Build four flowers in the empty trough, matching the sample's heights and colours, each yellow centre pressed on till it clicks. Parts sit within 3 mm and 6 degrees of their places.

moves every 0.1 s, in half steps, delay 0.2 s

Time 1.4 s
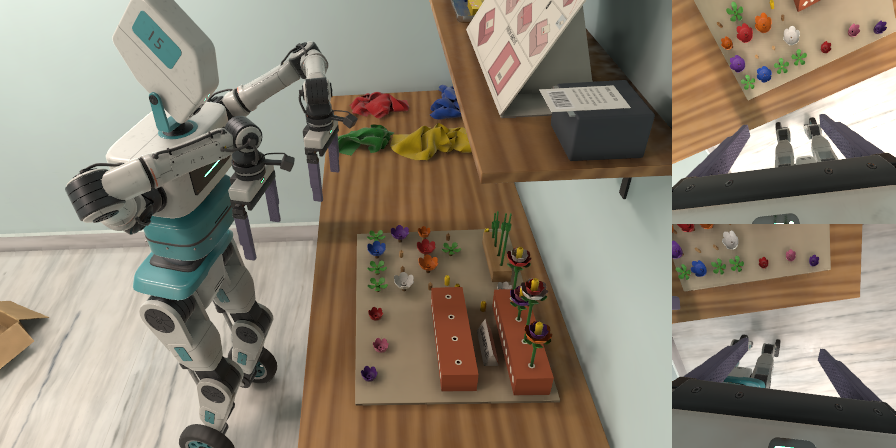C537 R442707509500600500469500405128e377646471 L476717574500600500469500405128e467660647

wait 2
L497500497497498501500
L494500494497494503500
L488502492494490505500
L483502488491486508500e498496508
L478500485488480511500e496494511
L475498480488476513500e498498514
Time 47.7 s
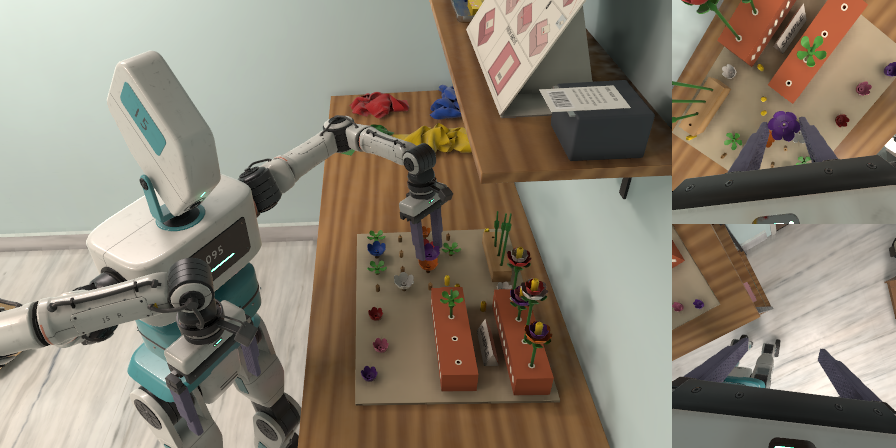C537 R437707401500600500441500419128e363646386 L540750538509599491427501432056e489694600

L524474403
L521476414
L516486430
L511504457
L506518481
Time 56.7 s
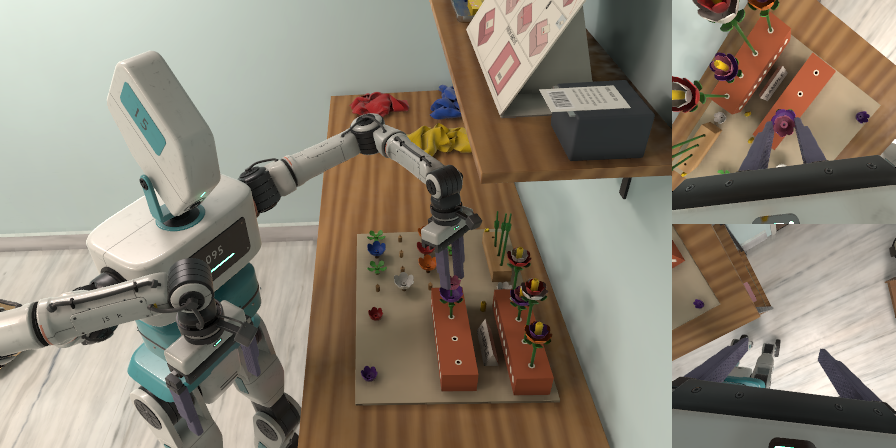C537 R437707401500600500441500419128e363646386 L549743503509599490427500432039e506681575

L500512500
L500512500
L500510500
L501510498
L501510498
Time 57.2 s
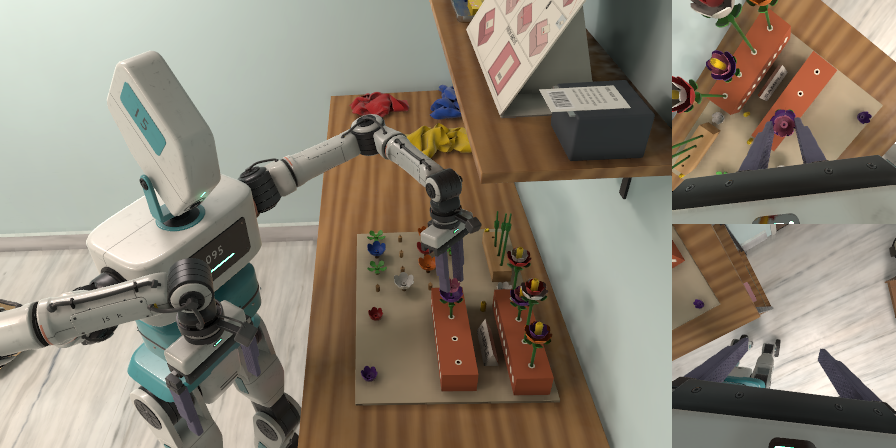C537 R437707401500600500441500419128e363646386 L549746503509599490427500432039e506682575

L501510498
L500512500
L500512500
L501510498
L503506499500500500512
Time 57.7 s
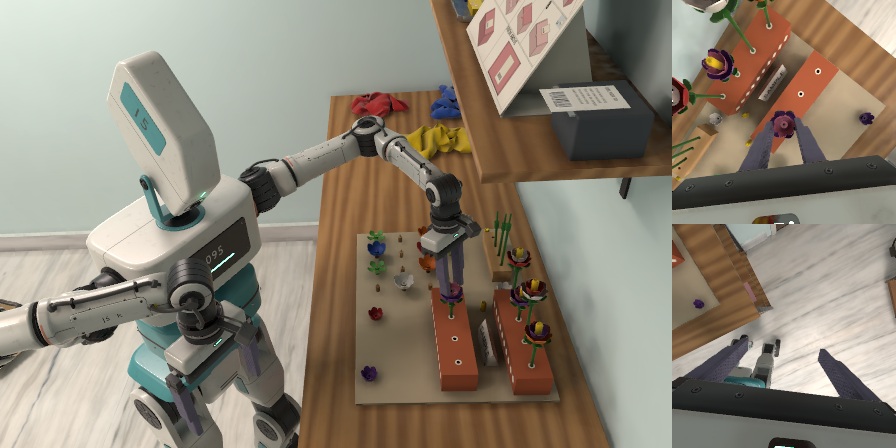C537 R437707401500600500441500419128e363646386 L549749502509599490427500432039e506683575

hold
hold
hold
hold
hold
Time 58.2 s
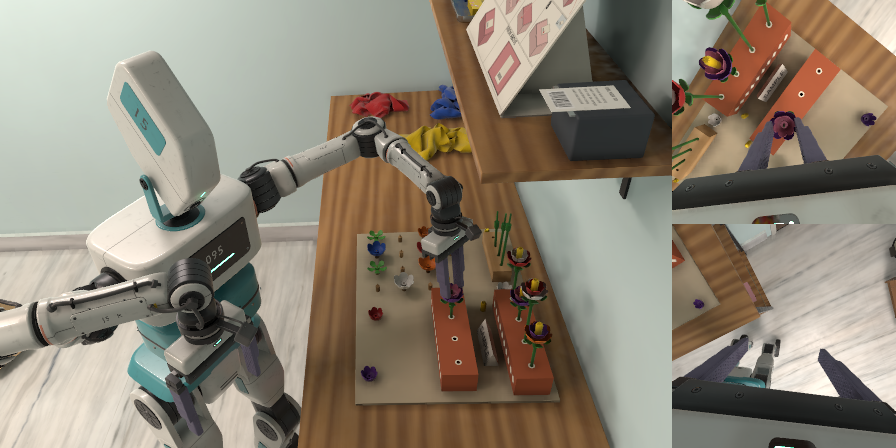C537 R437707401500600500441500419128e363646386 L549750502509599490427500432049e506684575

hold
hold
L500484500
L500468500
L505456504
L510454507e496482499
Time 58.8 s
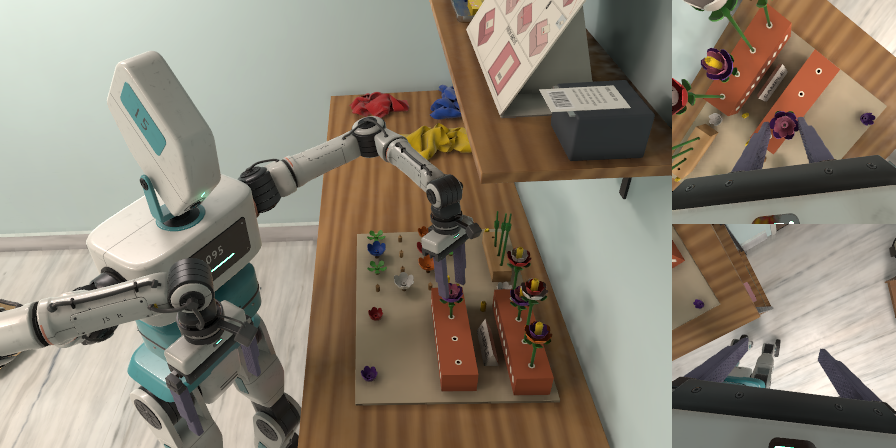C537 R437707401500600500441500419128e363646386 L549748502509599490427500432051e506683575

L517470512500492500500e496484501
L522494515500482500482
L536518526500474500500
L551536537500468500500
L556548541500464500500
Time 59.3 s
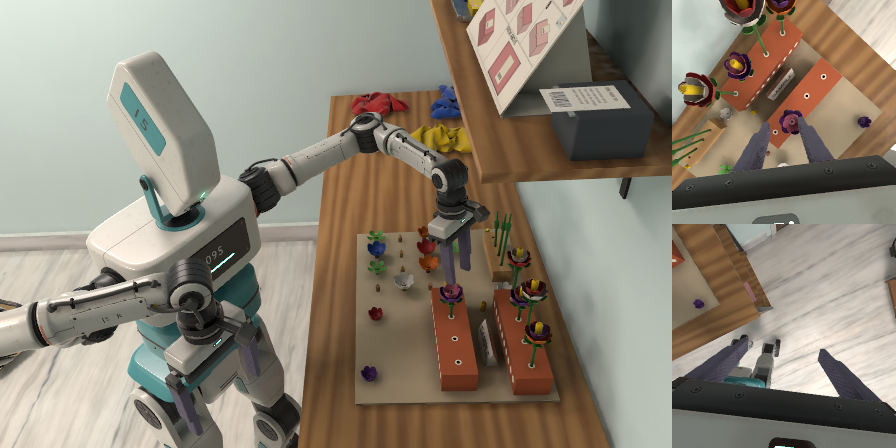C537 R437707401500600500441500419128e363646386 L553741505510599491431500427051e506680574

L553554538501464498500
L546562533501464498500
L541568530501462498500
L533568523499464497500
L526566519499468497500e507514490
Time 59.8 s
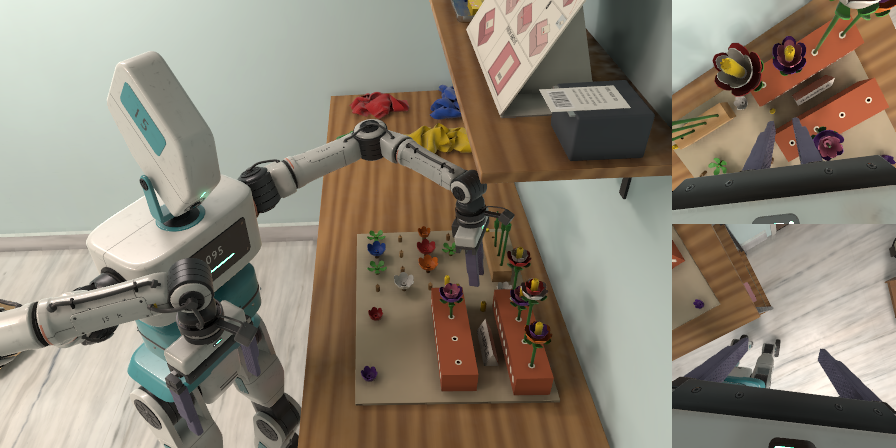C537 R437707401500600500441500419128e363646386 L567756516512599495462500408033e507685574

L519558514500476500500
L512550508500486500500
L505544504
L503534503
L502520501
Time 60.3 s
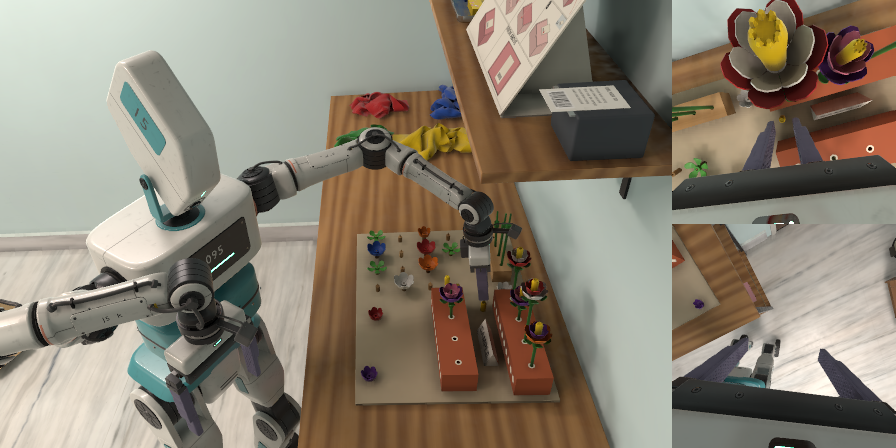C537 R437707401500600500441500419128e363646386 L573772520513599498483500401033e509690571

hold
hold
hold
hold
L503512503
L507524504
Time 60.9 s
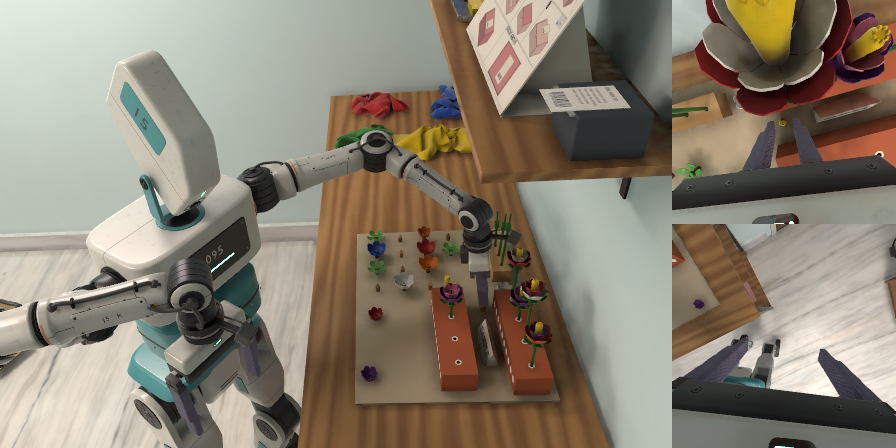C537 R437707401500600500441500419128e363646386 L573776520514599498483500401033e509691570

L505532504
L502530501
L500516500
hold
L500500500
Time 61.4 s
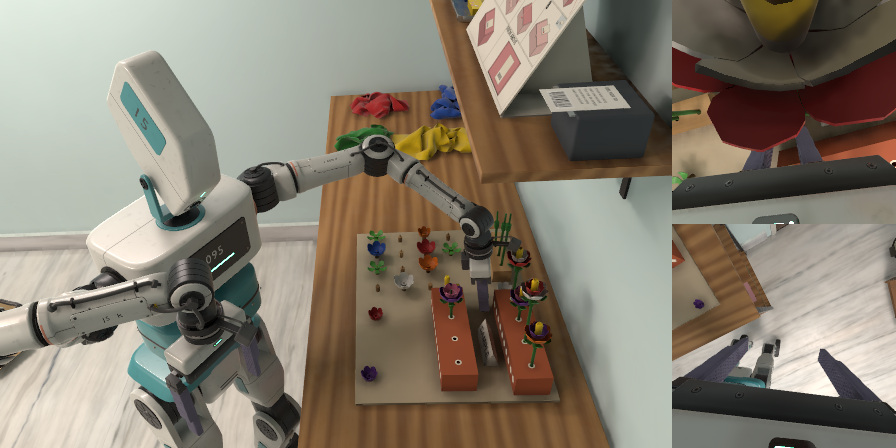C537 R437707401500600500441500419128e363646386 L574782520513599498483500401033e510694569

L500500500500500500468
hold
hold
hold
hold
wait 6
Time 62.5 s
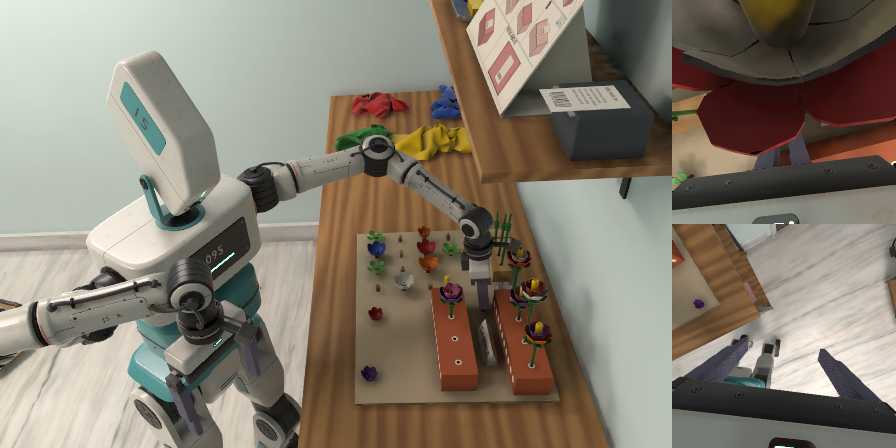C537 R437707401500600500441500419128e363646386 L574782520514599498483500401014e510694569

hold
L500488500
L500474500
L500458500
L498448499e496478507
L493446496500504500500e496474507
L487448494500510500500
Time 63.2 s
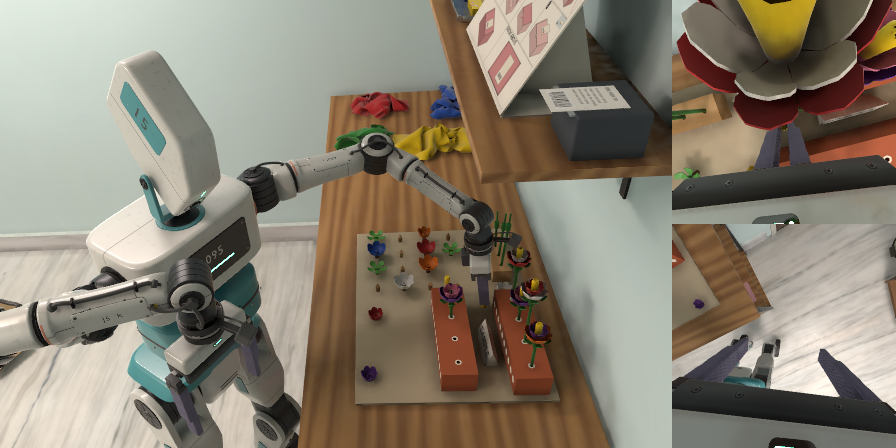C537 R437707401500600500441500419128e363646386 L574777520514599498483500401013e509693570

L478446489500518500500
L470440482500526500500
L463434478502532501500
L460428475501534503500
L458426474499534502500
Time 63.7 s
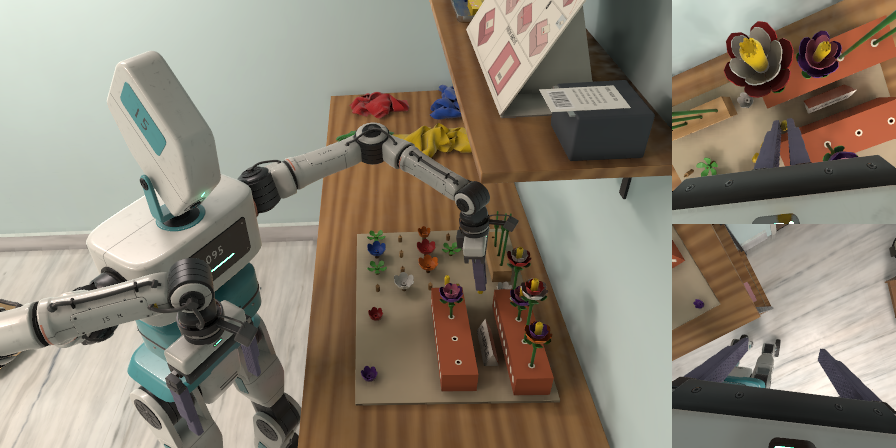C537 R437707401500600500441500419128e363646386 L570763518514599496473500404013e507687574

L459430477500534500500
L464444480500532500500e495478503
L469458480499526502500
L468472475501522503500
L463484470502520501500
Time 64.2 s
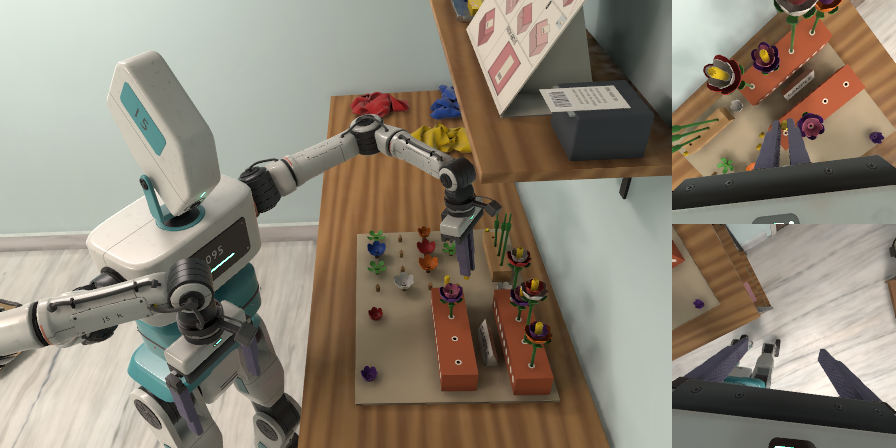C537 R437707401500600500441500419128e363646386 L559743511512599492442500419013e505682576

L465494470500520500500
L472504475498518499500
L482518484
L490524491499502502500
L495518496
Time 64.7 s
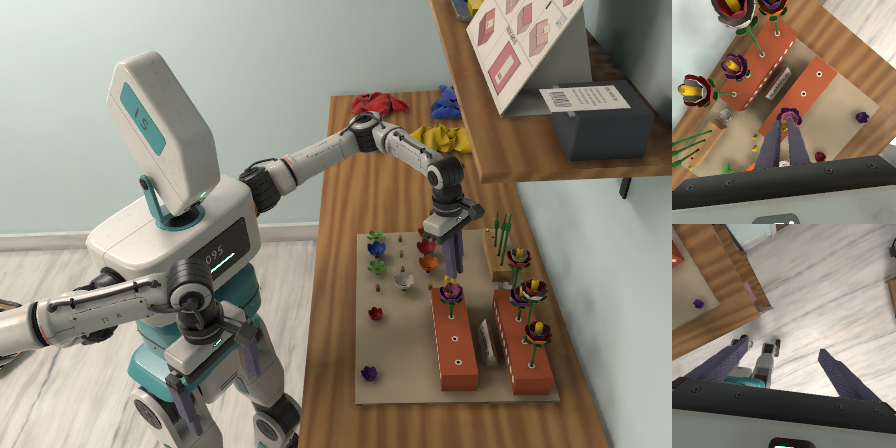C537 R437707401500600500441500419128e363646386 L551739505510599490428501430013e505680575

hold
L500500500
hold
hold
L503502499
L504506499
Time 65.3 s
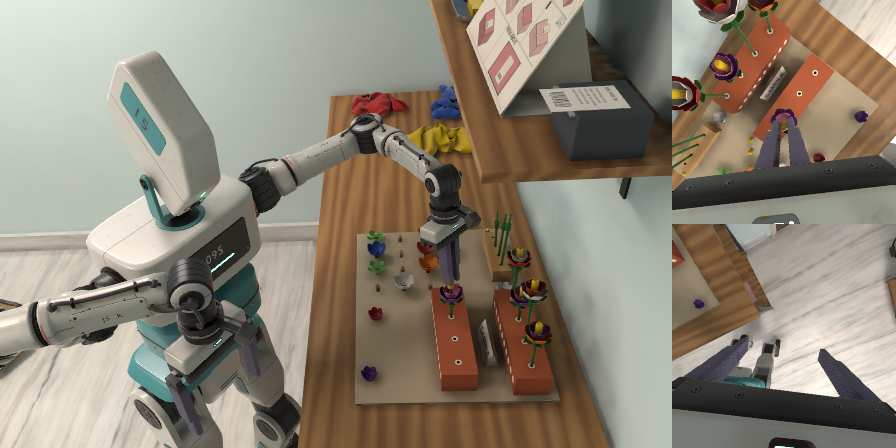C537 R437707401500600500441500419128e363646386 L549743503509599490427500432013e506681575

L503510499
L503510499
L500510500
L500510500
L500510500
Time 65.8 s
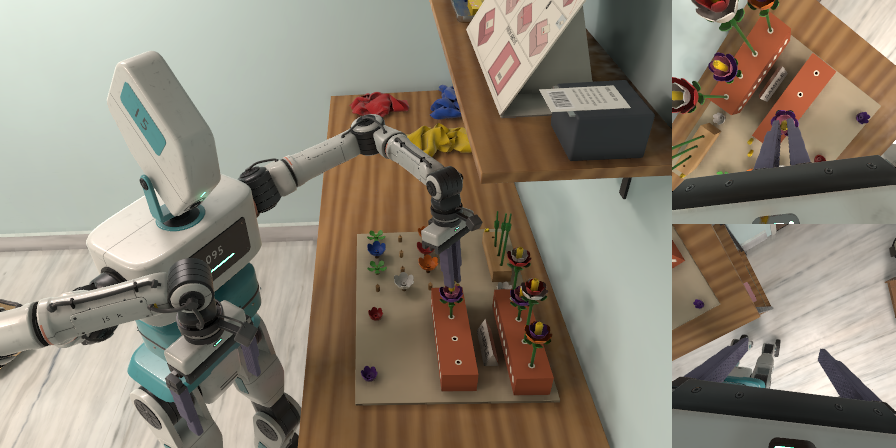C537 R437707401500600500441500419128e363646386 L549744502509599490427500432013e506682575

L500508500
hold
L500502500
hold
hold
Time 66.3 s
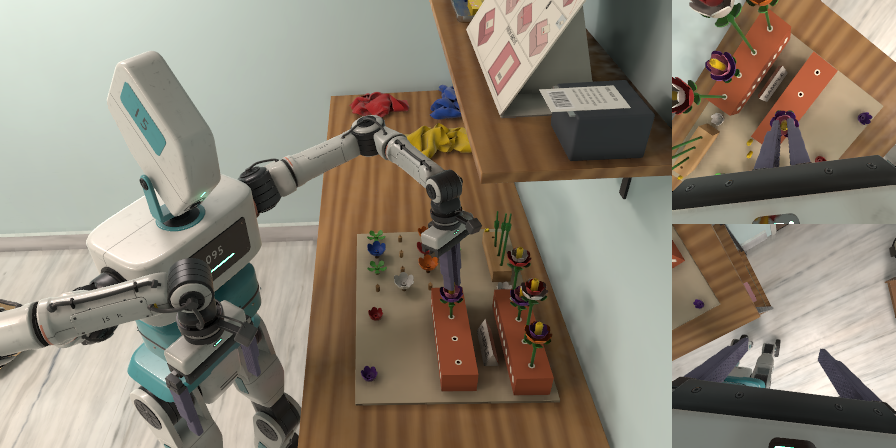C537 R437707401500600500441500419128e363646386 L549746502509599490427500432013e506683575

hold
L500504500
L500510500
L500514500
L499516502
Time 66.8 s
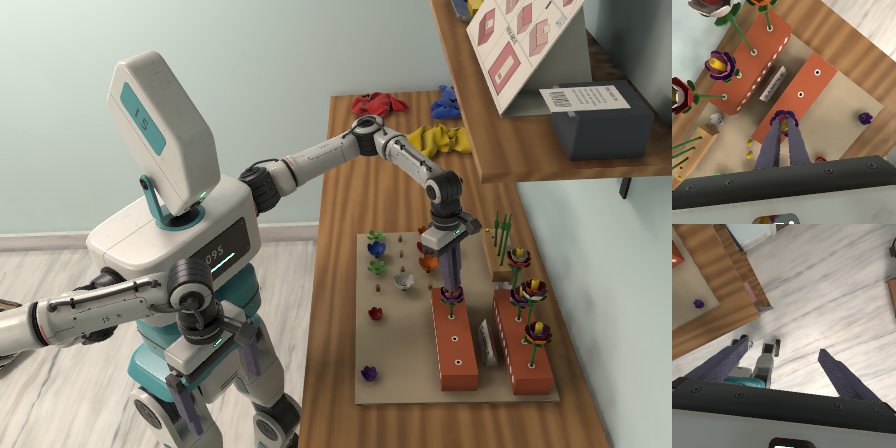C537 R437707401500600500441500419128e363646386 L549747502509599490427500432013e506683575

L499518502
L499520502502500501500
hold
L501518504
L501512504
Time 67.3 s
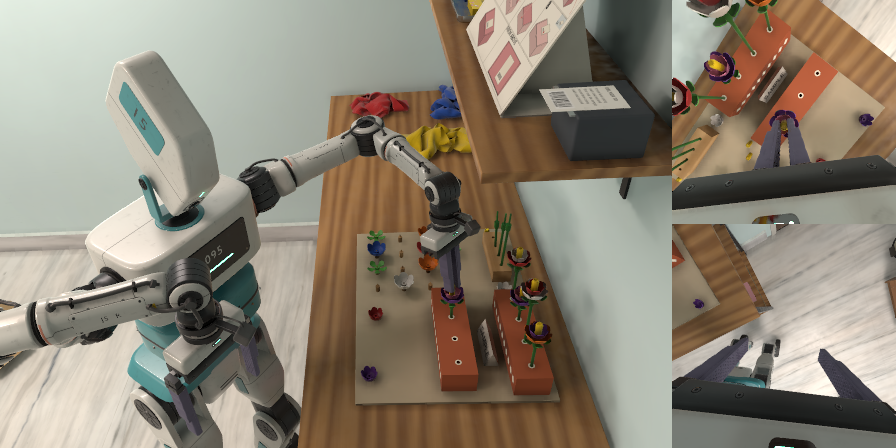C537 R436707401500600500441500419128e363646386 L549747502511599489427500432013e506683575

L501506504
L501502503
L499498502
hold
hold
hold
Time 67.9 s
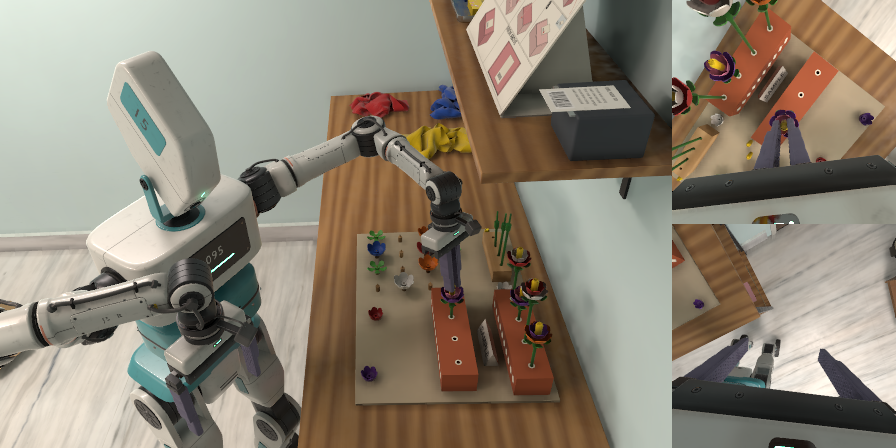C537 R437707401500600500441500419128e363646386 L549747502510599490427500432013e506683575

L502498501500500500508
L502496501
L503496499499500497500
L501498496497500495500
L504498495495500494508e495496509
L504500495494500494500e495496509
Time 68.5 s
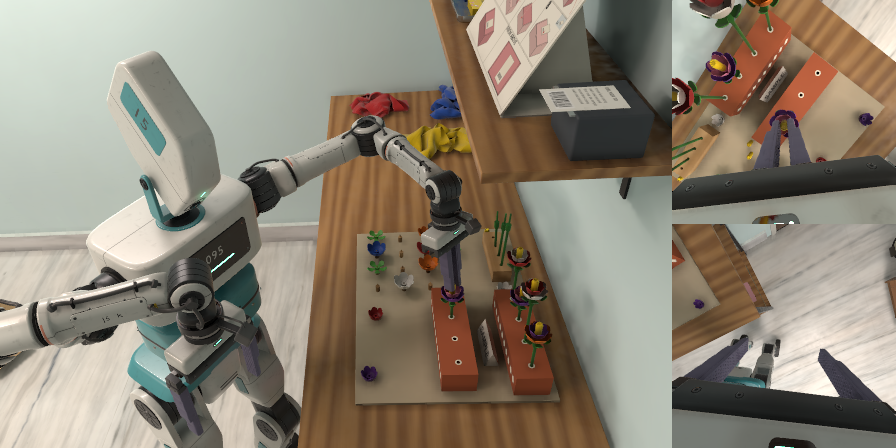C537 R437707401500600500441500419128e363646386 L550747502511599489427500432014e506683575

L503502497495500494500
L503502497497500497500
hold
hold
hold
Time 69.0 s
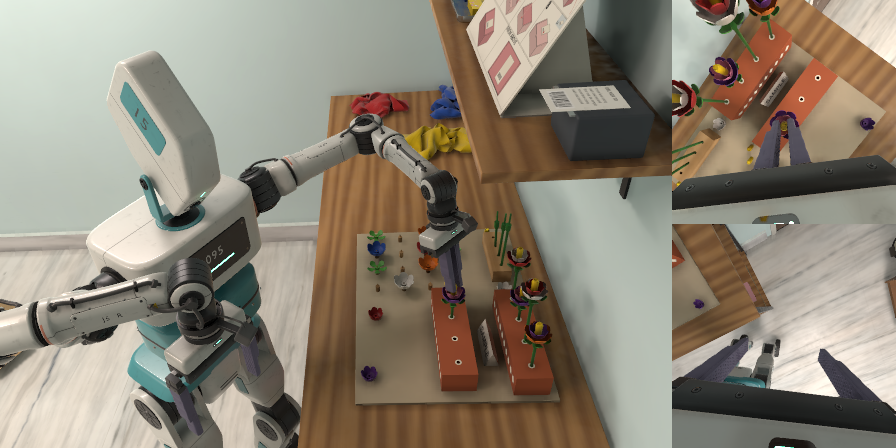C537 R437707401500600500441500419128e363646386 L550747501515598486427501432014e505683577

L500502500
L497502501
hold
L500500500500500500518
hold
hold
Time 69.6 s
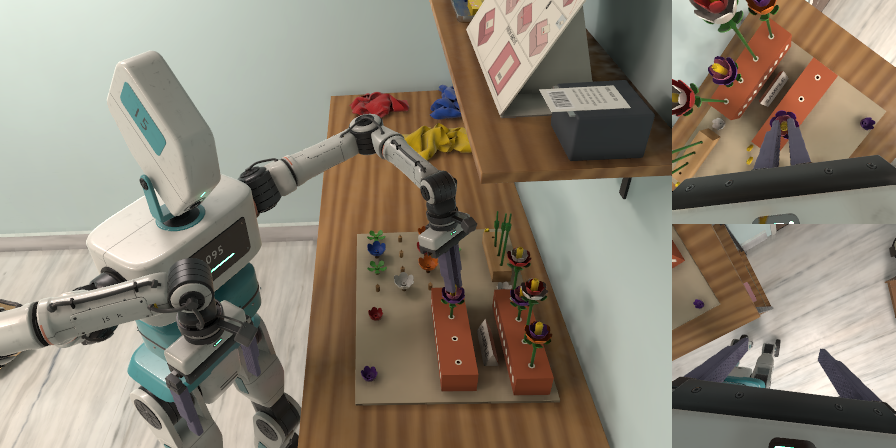C537 R437707401500600500441500419128e363646386 L550747501515598485427501432014e505683578

hold
hold
hold
L500484500
L499468502
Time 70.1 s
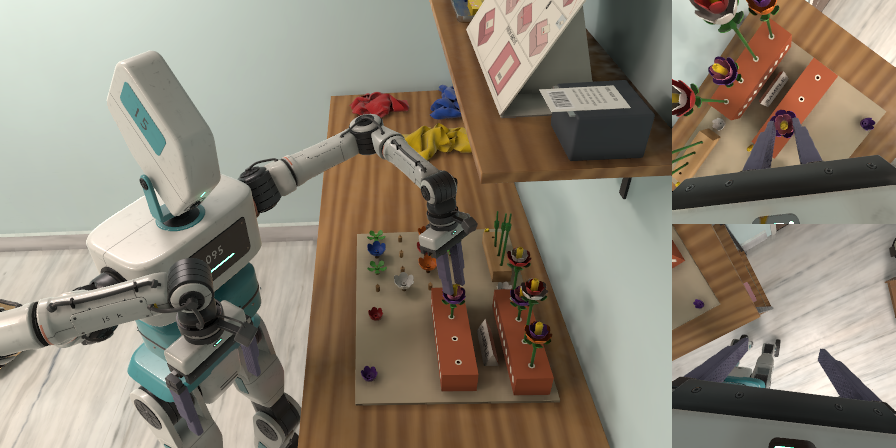C537 R437707401500600500441500419128e363646386 L550747501514598485427501432032e505683577

L503452509
L510446522498500499492
L523462547497498497500
L534488572494496494500
L541504588494494494500
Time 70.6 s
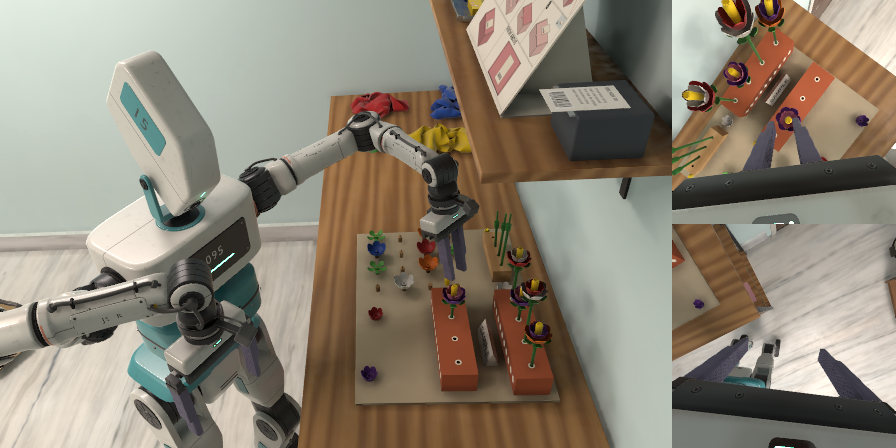C537 R437707401500600500441500419128e363646386 L551738504515598485427500432032e504681579

L544510594494494492500
L544512594494494492500
L545512596494494492500
L545512596494494492500
L543512595494494492500
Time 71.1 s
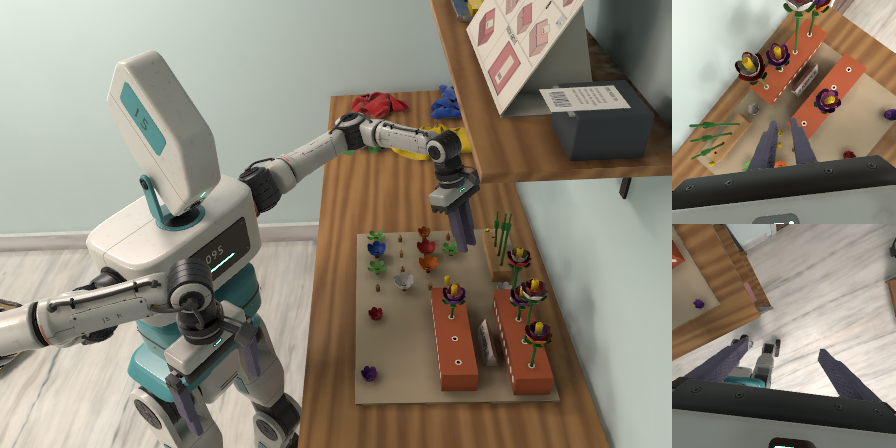C537 R437707401500600500441500419128e363646386 L562738526522596480430501429024e496689593

L543512595494494494500
L545512596494494494500
L546512594494494492500
L544512594494494492500
L541510588494496492500
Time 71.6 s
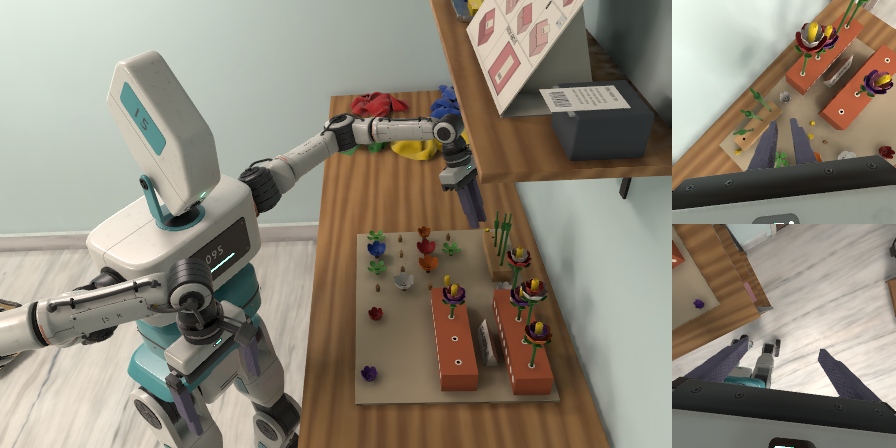C537 R437707401500600500441500419128e363646386 L574741553529592475434500425024e488694601

L538510579496496492500
L529506560497496495500
L517504539497496497500
L509502518499498497500
hold
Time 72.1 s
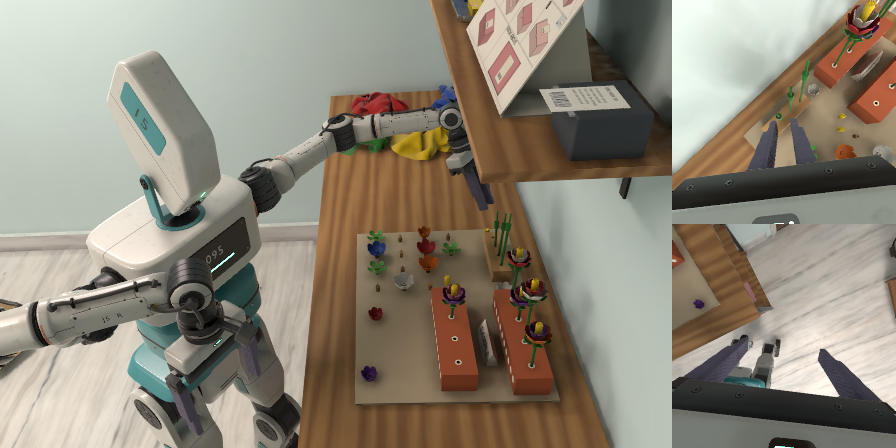C537 R437707401500600500441500419128e363646386 L584744575535589471437500423024e486695602

hold
L500500500
L500502500
L505512497
L511524493
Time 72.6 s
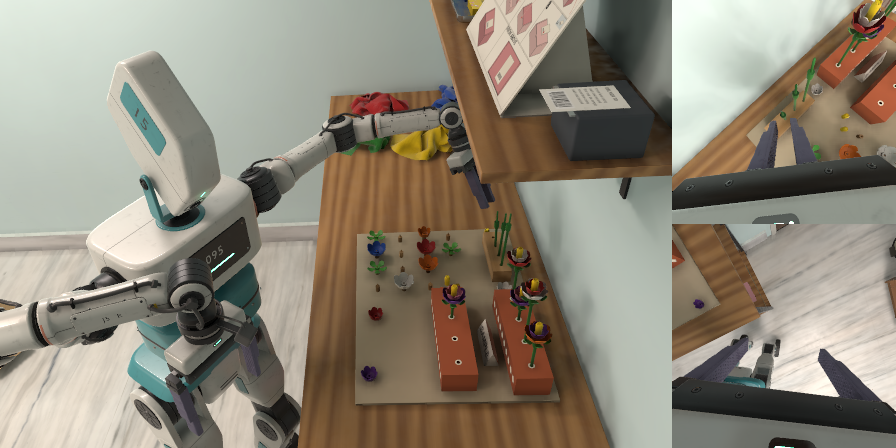C537 R437707401500600500441500419128e363646386 L585744577536589471437500422024e486695602

L519538487
L522548484
L521550486
L517542486
L512532489
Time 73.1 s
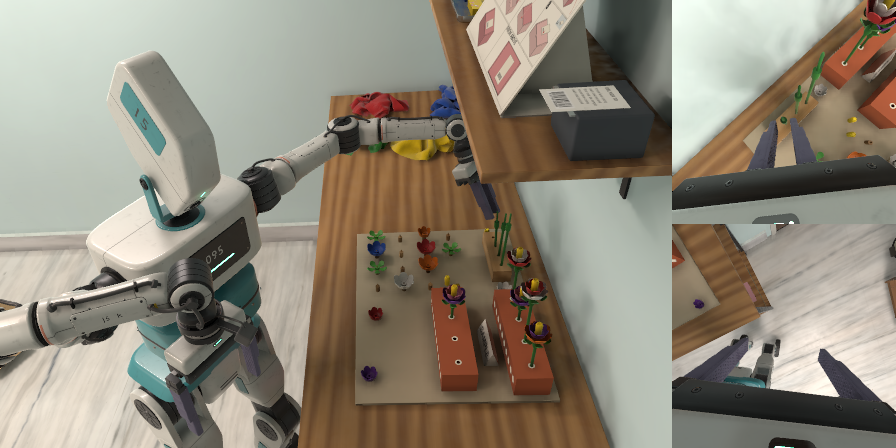C537 R437707401500600500441500419128e363646386 L589753574536589471437500422024e489695600

L511524493
L506512495
L501504498
hold
L500500500500500500486
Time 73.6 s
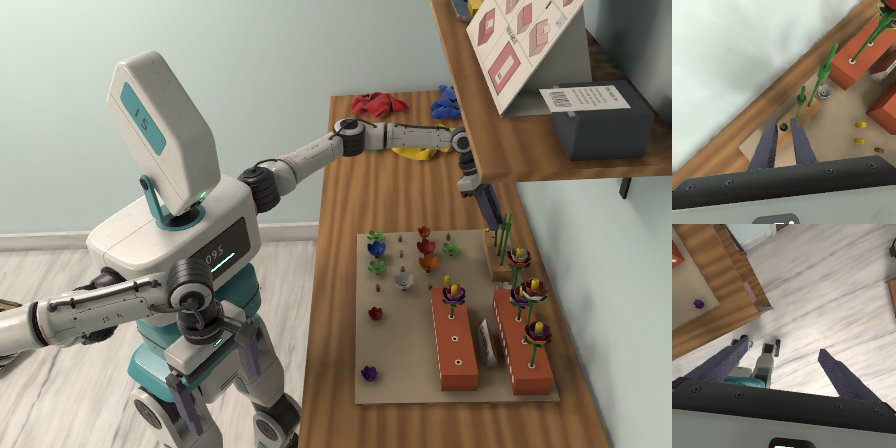C537 R437707401500600500441500419128e363646386 L592760572536589471437500422024e493695597

hold
hold
hold
hold
hold
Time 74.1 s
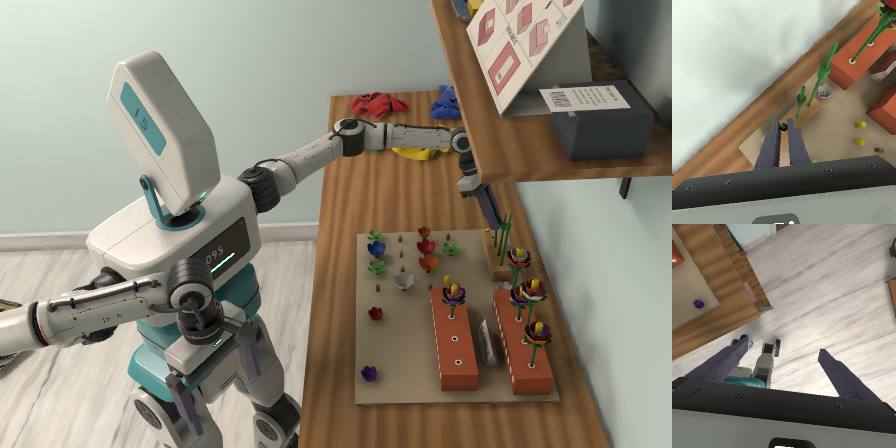C537 R437707401500600500441500419128e363646386 L592760572536589471437500422013e493695597

L499484502499500502496
L499468502
L497452501500500500500
L497442501
L494436500
L488438492
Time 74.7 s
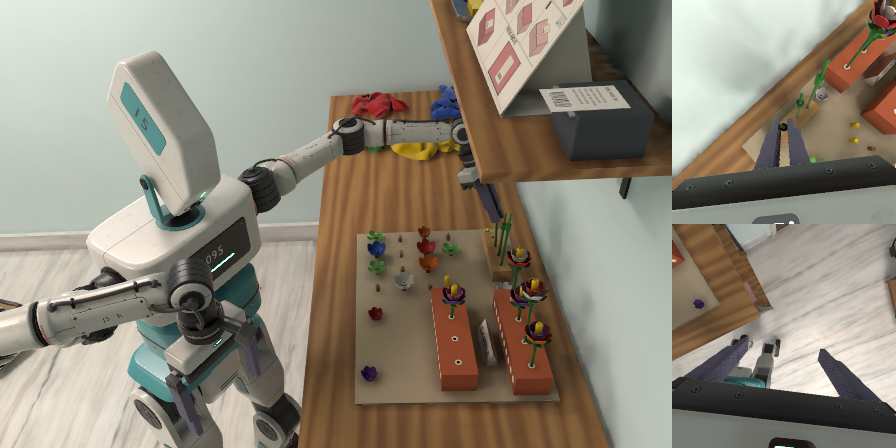C537 R437707401500600500441500419128e363646386 L591752572536589471437500422013e492695597

L471458472
L455480450
L452490426
L458492407
L461494398
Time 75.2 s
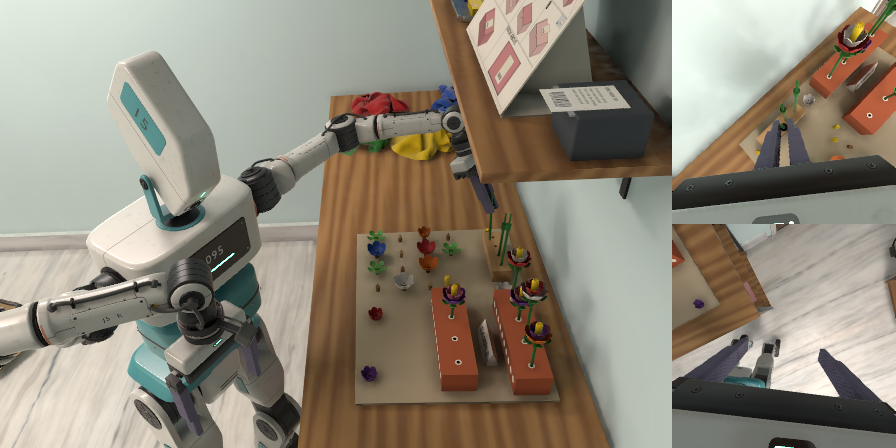C537 R437707401500600500441500419128e363646386 L584741565536589471438500422013e488694601

L463492396
L465490397
L465490397
L465492399e523484474
L463492396e526482470
